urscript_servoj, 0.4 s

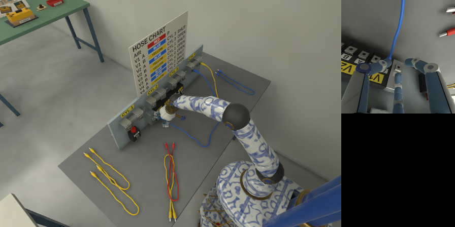R joints -15 34 -20 92 21 34 -99, 658 9 97, 40 1 -92, 8 100 4, 35, tips 0 -25 147, 22 13 146, -22 13 146. Torso joints 506. Base. Camera 191 523 1042, 38 -48 -79, -79 -62 0
servoj([-0.2698, 0.5898, -0.3540, 1.6097, 0.3582, 0.5853, -1.7327])
rq_move(193)
set_thumb([0.000, -0.025, 0.147])
set_index([0.022, 0.013, 0.146])
set_middle([-0.022, 0.013, 0.146])
set_torso([0.506])
set_base([0.000, 0.000, 0.0000])

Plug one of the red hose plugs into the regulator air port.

servoj([-0.4567, 0.6213, -0.4552, 1.5919, 0.3327, 0.8648, -1.2979])
rq_move(191)
set_thumb([0.000, -0.026, 0.147])
